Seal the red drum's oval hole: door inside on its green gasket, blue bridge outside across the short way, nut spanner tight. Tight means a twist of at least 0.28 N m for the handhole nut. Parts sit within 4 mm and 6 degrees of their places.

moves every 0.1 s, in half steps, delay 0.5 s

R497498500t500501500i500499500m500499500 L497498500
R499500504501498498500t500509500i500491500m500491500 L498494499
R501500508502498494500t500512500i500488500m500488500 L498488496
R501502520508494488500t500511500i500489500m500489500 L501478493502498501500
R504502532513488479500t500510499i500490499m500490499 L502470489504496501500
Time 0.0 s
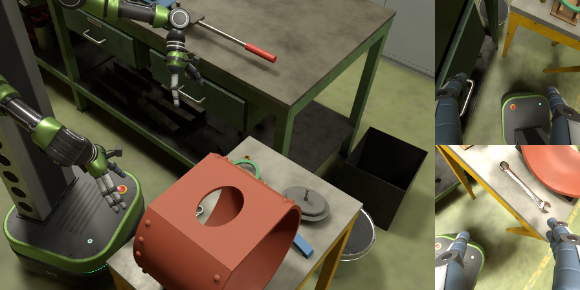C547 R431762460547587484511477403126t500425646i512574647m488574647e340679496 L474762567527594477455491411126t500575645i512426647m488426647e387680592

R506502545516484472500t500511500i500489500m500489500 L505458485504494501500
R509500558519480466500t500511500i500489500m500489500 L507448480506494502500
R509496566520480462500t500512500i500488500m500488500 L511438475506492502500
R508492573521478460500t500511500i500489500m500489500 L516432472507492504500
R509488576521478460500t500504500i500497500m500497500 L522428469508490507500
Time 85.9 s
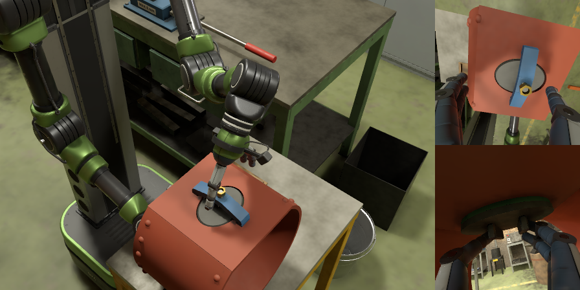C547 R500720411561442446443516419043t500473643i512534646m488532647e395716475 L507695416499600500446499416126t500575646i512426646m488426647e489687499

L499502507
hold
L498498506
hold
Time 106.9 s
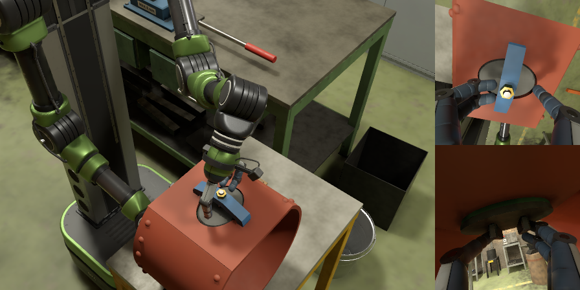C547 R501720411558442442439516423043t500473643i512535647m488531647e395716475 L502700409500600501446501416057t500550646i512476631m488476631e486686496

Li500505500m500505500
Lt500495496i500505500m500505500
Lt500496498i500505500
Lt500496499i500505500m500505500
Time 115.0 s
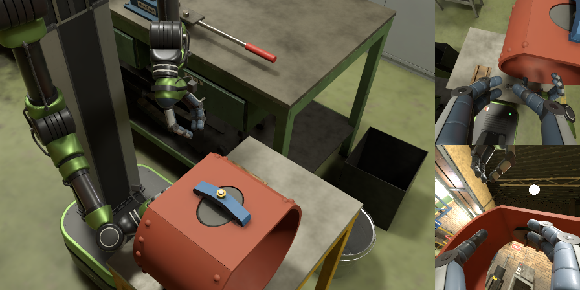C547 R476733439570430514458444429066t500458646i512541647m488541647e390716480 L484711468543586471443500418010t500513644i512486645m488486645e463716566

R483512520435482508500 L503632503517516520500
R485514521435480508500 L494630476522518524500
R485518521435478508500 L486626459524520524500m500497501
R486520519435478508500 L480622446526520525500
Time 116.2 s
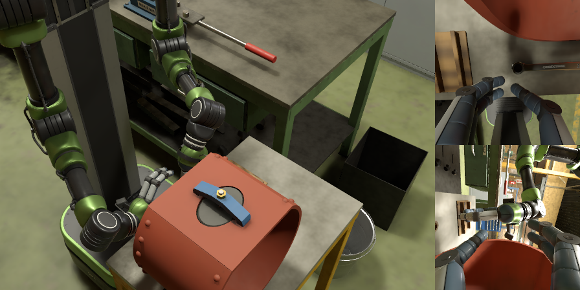C547 R468743450556499583479403513066t500458646i512541647m488541647e390716481 L486771467509599491424501435010t500514645i512487646m488487647e462716565

R496522507438474507500
R498524506439474506500
R498526506439472506500
R497528503438472507500
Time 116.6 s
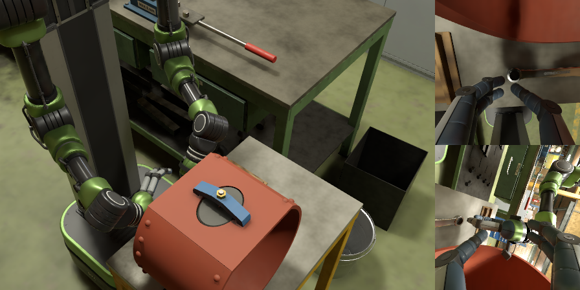C547 R466749452544531584478413544066t500458646i512541647m488541647e388716484 L486775465508599491424500435010t500514645i512487646m488487647e464716562

R495530503438472507500
R493532502438472507500
R490534499440470509500
R489536498440470509500
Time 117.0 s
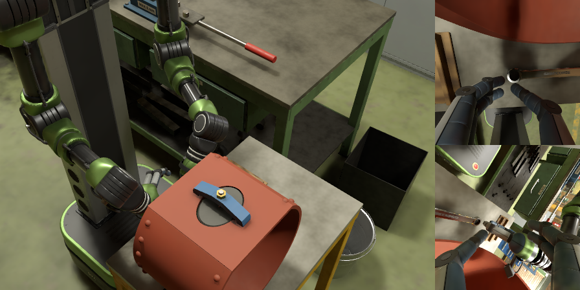C547 R465753453530561573472432568066t500458646i512541647m488541647e384716486 L486775465508599491424500435010t500514645i512487646m488487647e464716562

R490534494442470509500
R492534491444468507500
R498532487448470505500
R505532485454472505500
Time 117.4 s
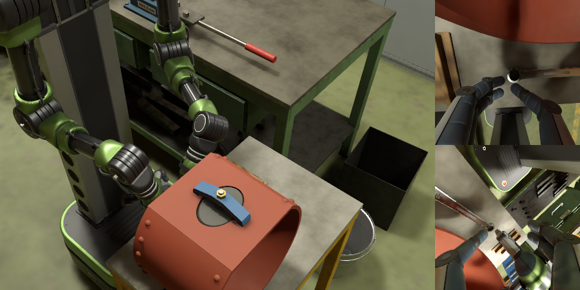C547 R464759453518582555464454581066t500458646i512541647m488541647e380715487 L486775465508599491424500435010t500514645i512487646m488487647e464716562

R512528484463478503500
R517524480475484502500
R514518483
R509510489494496500500
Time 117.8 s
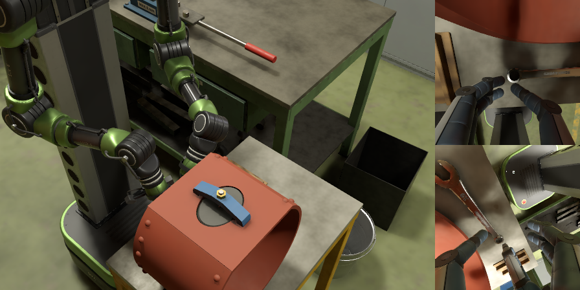C547 R463766450506597524448483584066t500458646i512541647m488541647e372714486 L486775465508599491424500435010t500514645i512487646m488487647e464716562

hold
hold
hold
hold
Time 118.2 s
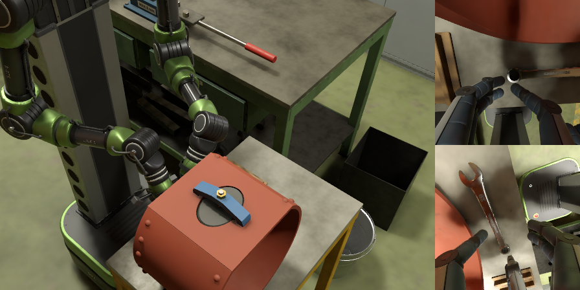C547 R465770447503600507440496580066t500458646i512541647m488541647e371714485 L486775465508599491424500435010t500514645i512487646m488487647e464716562

hold
R500500500 L498500499
R500502500 L500500497
hold
L498500499
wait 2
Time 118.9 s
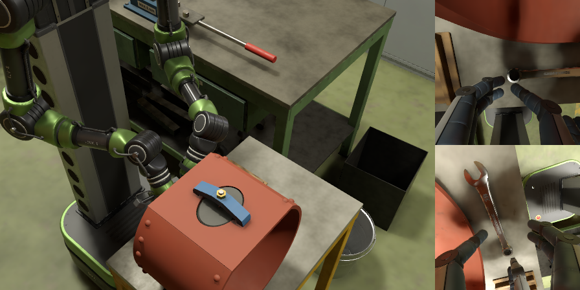C547 R466771446503600507439496579066t500458646i512541647m488541647e372714484 L486775465508599491424500435010t500514645i512487646m488487647e464716562

hold
L503506500
L505514497
L509522492
L511526491
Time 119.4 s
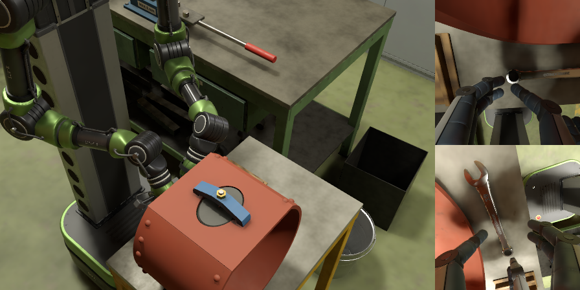C547 R466771446503600507439496579066t500458646i512541647m488541647e372714484 L486776464508599491424500435010t500514645i512487646m488487647e464716561

L509524492
L507520495
L501518498500500500500
L500516500
L499516502
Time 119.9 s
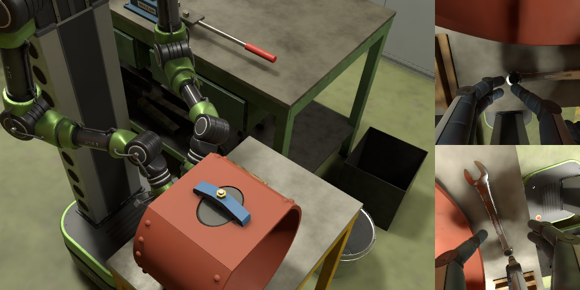C547 R466771446503600507439496579066t500458646i512541647m488541647e372714484 L487778463508599491424500435010t500514645i512487646m488487647e464716559

L499514502
hold
L499506502
hold
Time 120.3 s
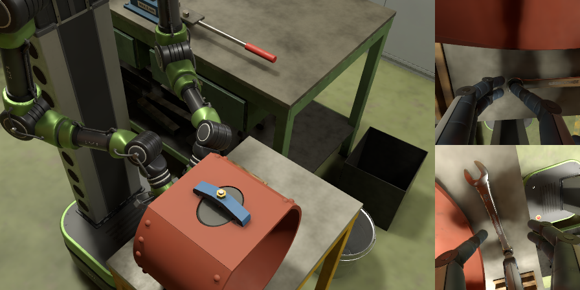C547 R466771446503600507439496579066t500458646i512541647m488541647e372714484 L488782462508599491424500435010t500514645i512487646m488487647e465716558

hold
Lt500496500i500505500m500504500
hold
Lt500501500i500505500
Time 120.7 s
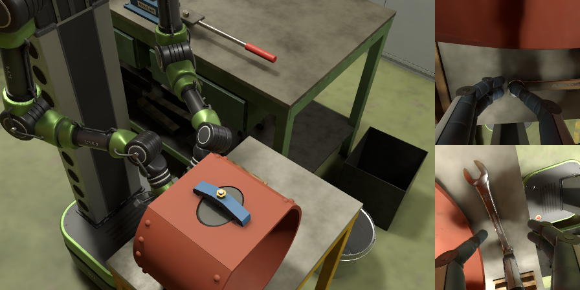C547 R466771446503600507439496579066t500458646i512541647m488541647e372714484 L489783462508599491424500435009t500514645i512487646m488487646e465716558

Li500505500m500503501
Li500505500m500503501
hold
Li500502500m500503501
Lt500497499i500503499m500502500
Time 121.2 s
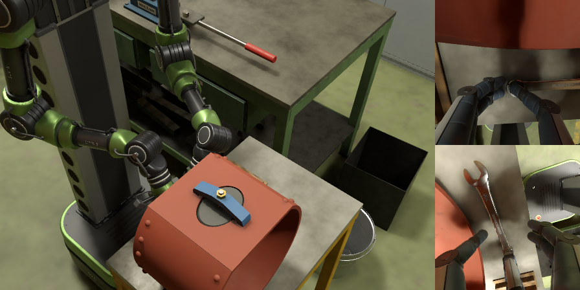C547 R466771446503600507439496579066t500458646i512541647m488541647e372714484 L489783462508599491424500435005t500512645i512490647m488489646e465716558

Lt500486494i500511495m500509496
Lt500477488i500518490m500516492
Lt500476486i500520488m500517491
Li500521488
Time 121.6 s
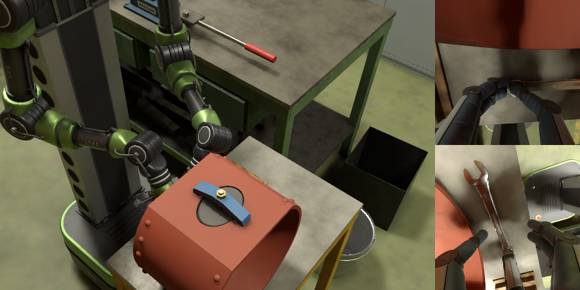C547 R466771446503600507439496579066t500458646i512541647m488541647e372714484 L489783462508599491424500435002t500513645i512496647m488493646e465716558

Lt500478488
hold
hold
L500498503
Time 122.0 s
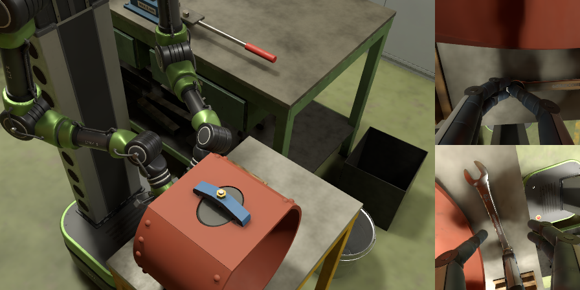C547 R466771446503600507439496579066t500458646i512541647m488541647e372714484 L489784462508599491424500435000t500509643i512497646m488497644e465716558

L500492503
L502488504t500480489i500519489m500513493
L502484504t500486493i500515492m500509496
L502486504500502500500
L505488504500506500500
L506492505501514498500t500484492i500516491m500510495
L508494507503520497500t500481490i500518490m500512494
L506496508504526495500t500479489i500520489m500514493
L508496509504526495500t500478488i500521488m500515492
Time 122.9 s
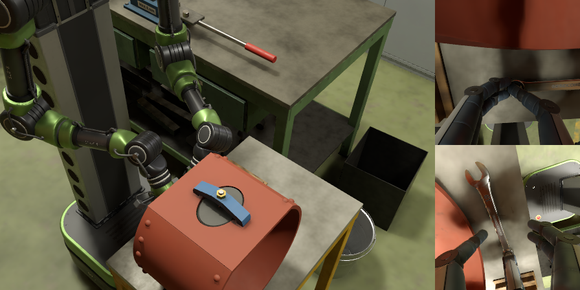C547 R466771446503600507439496579066t500458646i512541647m488541647e372714484 L489783462508599491424500435000t500509643i512497646m488497644e465716558

L508496507504522495500
L506496505503516497500
hold
hold
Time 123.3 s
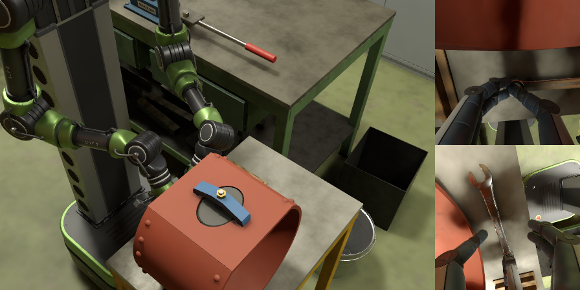C547 R466771446503600507439496579066t500458646i512541647m488541647e372714484 L490781463509599491419502441000t500509643i512497646m488497644e466716557

hold
hold
R500510500t500508500i500492500m500492500
R498522499t500512500i500488500m500488500
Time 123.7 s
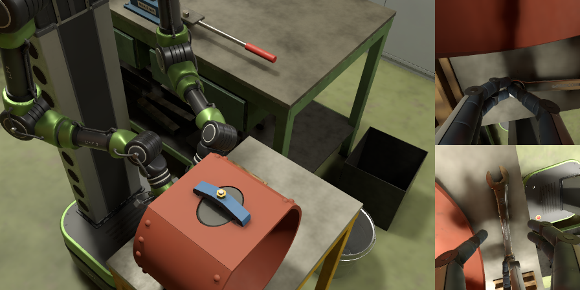C547 R466771446503600507439496579066t500458646i512541647m488541647e372714484 L491781464510599492413505451000t500509643i512497646m488497644e466716556

R500536497500498500500t500512500i500488500m500488500
R500544497t500512500i500488500m500488500
R501544498t500503499i500497499m500497499
R500538500t500513497i500490498m500490498
R500528500t500502500i500498500m500498500 Li500522487
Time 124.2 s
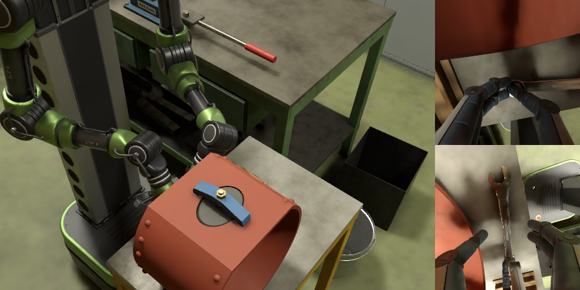C547 R466772446503600507439496579060t500461646i512538647m488538647e372714484 L491781464510599492412505452000t500509643i512497646m488497644e466716555

R497522500t500511497i500491498m500491498
R497518500t500499501i500499501m500499501
R499514502t500506499i500495499m500495499
R499510502t500513495i500489497m500489497
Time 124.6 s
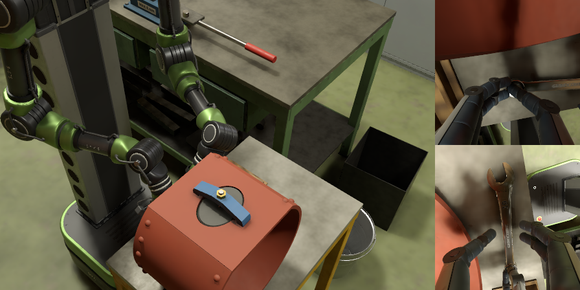C547 R466779445502600507439496579037t500473645i512527646m488527646e373714484 L491781464510599492412505452000t500509643i512497646m488497644e466716555

Rt500497502i500501501m500501501
Rt500493502
Rt500491503i500505502m500506502
Rt500492502i500504501m500503501
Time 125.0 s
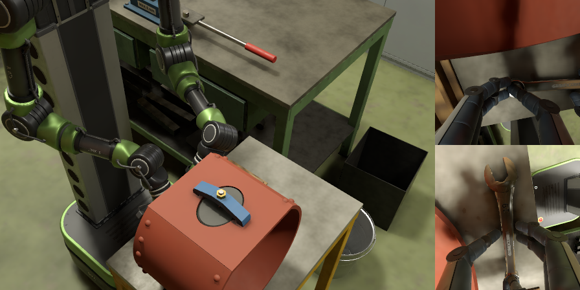C547 R466783445503600507439496579024t500480644i512521646m488521646e373714484 L491781464510599492412505452000t500509643i512498646m488497644e466716555

Rt500493502m500501500
Rt500502501i500495500m500494500
Rt500503501i500495500
Rt500504501i500494500
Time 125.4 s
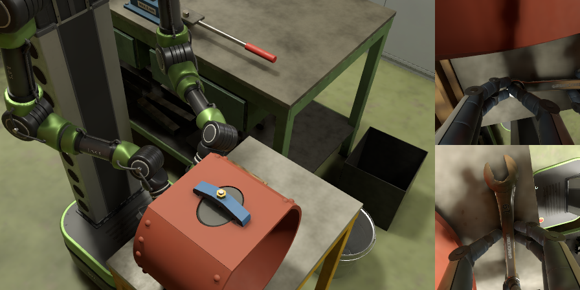C547 R466784445503600507439496579022t500481644i512520646m488520646e373714484 L491781464510599492412505452000t500509643i512498646m488497644e466716555

Rt500505500i500499500m500499500
R497504503t500506500
Rt500506500 L499498502500502500500
Rt500505498i500495498m500494498
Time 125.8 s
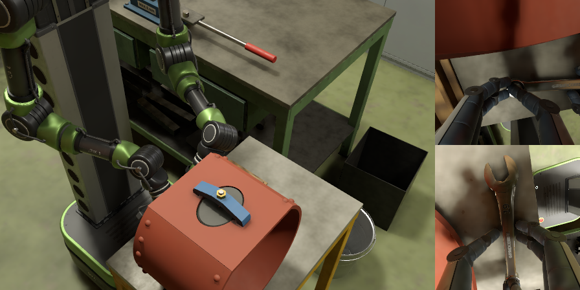C547 R466784445503600506439497579023t500479645i512519647m488519647e373714484 L491781464510599492412505452000t500509643i512498646m488497644e466716555

Rt500514494i500485495m500485495
Rt500523488i500477491m500477491 L499500502500500500500t500484492i500517490m500510495
Rt500525486i500477490m500477490 Lt500494497i500506497m500504498
Rt500526486i500477490m500477490 Lt500501500i500499500m500499500
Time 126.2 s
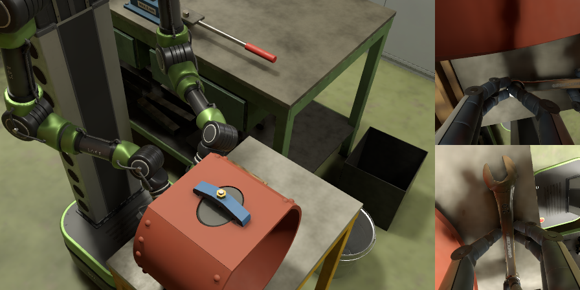C547 R466783445503600506438497579018t500483646i512519647m488518647e373714484 L491781464510599492412505452000t500509643i512497646m488498644e466716555

Lt500502500i500498500m500498500
Rt500525487 Lt500502500i500497500m500497500
hold
Lt500501500
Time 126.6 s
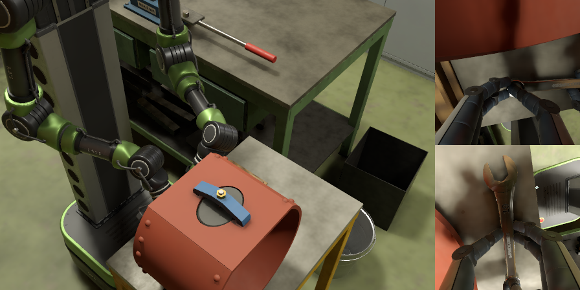C547 R466784445503600506439497579014t500485645i512516646m488516647e373714484 L491781464510599493412505452000t500510643i512497646m488497644e466716555

hold
L500498500
L500490500
L499482502i500494500m500496500
L499472502t500500501m500495501
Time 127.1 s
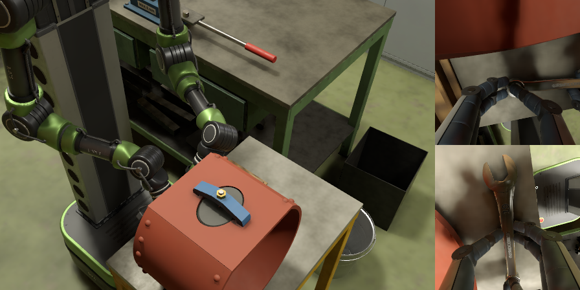C547 R466784445503600507439497579013t500485644i512516646m488516647e374714484 L491781464510599492412505453001t500512644i512494646m488494645e466716555

L499468504m500495502
L496466507t500501502i500497501m500496502
L494464516497500500500t500501501
L486460538496500502500
L485456561493500502500m500499500
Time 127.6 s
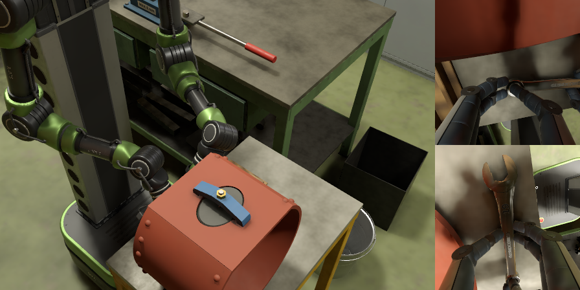C547 R466784445503600506439496579013t500485644i512516646m488516647e374714484 L491779464510599492412505452004t500513644i512492646m488492645e466716556

L499452578490500502500
L516452582490502502500
L525460569493502502500
L525472551496502502500
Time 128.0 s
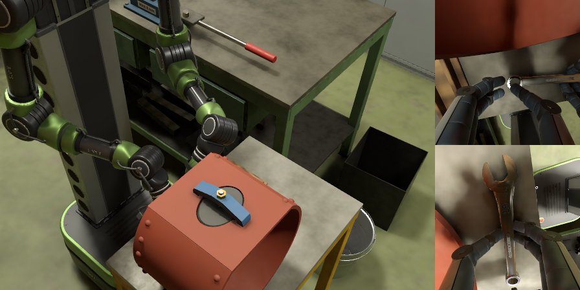C547 R466784445503600507439496579013t500485644i512516646m488516647e374714484 L491775465510599492412505453009t500514645i512487647m488488647e466716557

L516486527497500500500
hold
L502498504
hold
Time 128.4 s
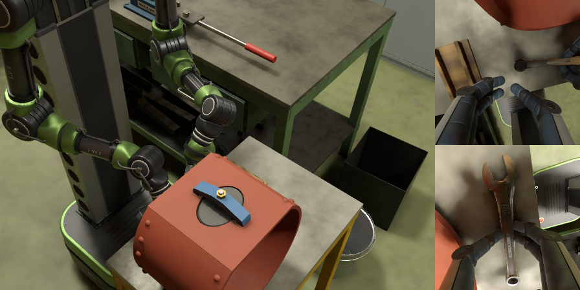C547 R466784445503600507439496579013t500485644i512516646m488516647e374714484 L490767476509599487412502453009t500514645i512487647m488487647e460716568

hold
R499498502 L499496502
R499488502e499486502 L500486500e501486498
R499472502e499470502 L500470500e501470498
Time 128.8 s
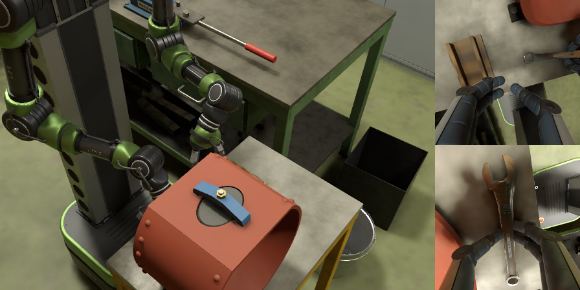C547 R466784445503600507439496579013t500485644i512516646m488516647e374714484 L494763482508598484412500453009t500514645i512487647m488487647e457716571

R499452502t500524487m500476489e499454502 L500452500e501454498
R499436502e496446502 L499438502e501448498
R499432502e496444502 L497434503e501446498
R499434502e497444500 L497436503e501446498
R500440500e499446502 L499442502e500446500
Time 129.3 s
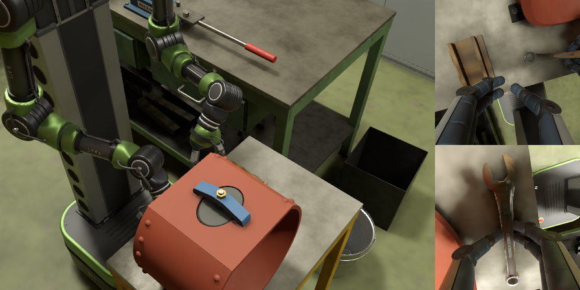C547 R466782445502600507439496579014t500485644i512516646m488516647e373713484 L494761482508598485412500453009t500514645i512487647m488487647e457714571

R500444500e499446502 L499446502e501446498
R500446500e499446502 L499448502e501446498
R499446502e499446502 L499448502e500446500
R499444502e499446502 L499446502e500446500
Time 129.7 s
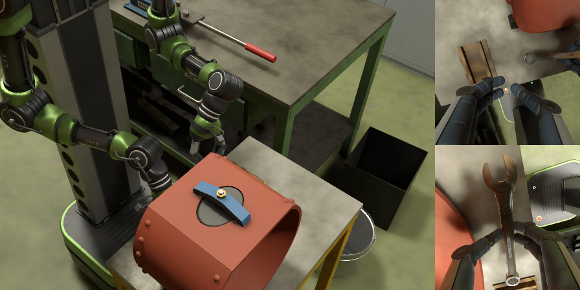C547 R466772445503600507439496579014t500485644i512516646m488516647e373704484 L494751482508598485412500453009t500514645i512487647m488487647e457705571

R499444502e499446502 L499446502e500446500
R499448502e499446502 L499450502e500446500
R499460502e500448500 L499460502e500448500
R499476502e500464500 L499476502e500464500
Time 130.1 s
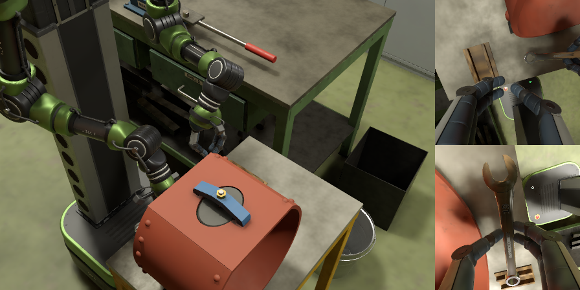C547 R466763445503600507439496579014t500485644i512516646m488516647e373695484 L494742482508598485412500453009t500514645i512487647m488487647e457696571

R499488502
hold
hold
R502484501498500499500
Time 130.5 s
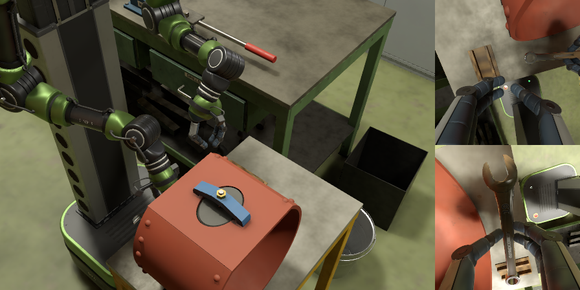C547 R466755445503600507439496579014t500485644i512516646m488516647e373686484 L494734482508598485412500453009t500514645i512487647m488487647e457688571

R502468501497502497500
R506438502495506496500
R507412504495510496500
R512386505494512495500
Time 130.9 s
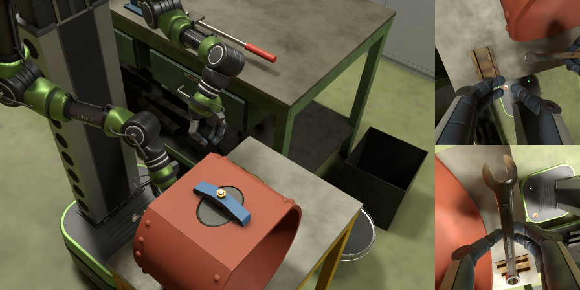C547 R466754445503600507439496579014t500485644i512516646m488516647e373684484 L494733482508598485412500453009t500514645i512487647m488487647e457685571

R513370506493514496500
R515360507493514496500
R516356506493516496500
R516356506493516496500
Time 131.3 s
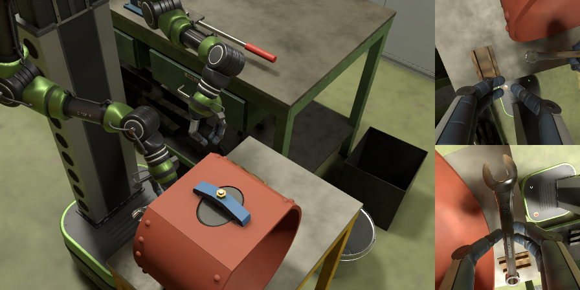C547 R467746445504600505441499580014t500485644i512516646m488516647e372684484 L494733482508598485412500453009t500514645i512487647m488487647e457685571

R519358503491516495500
R530362496491516495500
R544370485493518496500
R567388471498518499500
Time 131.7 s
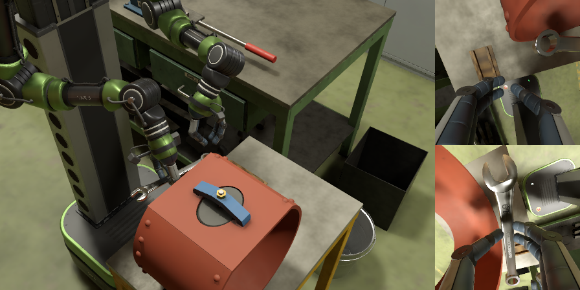C547 R469724446507600500447504585013t500485644i512516646m488516647e374684482 L494733482508598485412500453009t500514645i512487647m488487647e457685571

R589410455505518504500
R606438441509516508500t500523488m500476488
R616458433511514509500
R615474430511514509500
